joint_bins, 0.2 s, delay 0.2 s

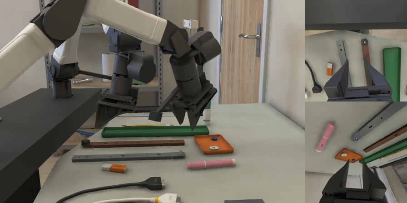R joints 32 52 61 39 69 -13, 497 38 92, 18 53 -83, -79 58 20, 38. L joints 40 27 104 55 80 45, 256 58 86, -19 -5 -98, -9 99 -4, 44. Camera 528 -862 382, -13 96 -25, 99 13 -2

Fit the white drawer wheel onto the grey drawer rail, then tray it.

126 144 111 120 123 108 129 140 142 118 126 125 142 150
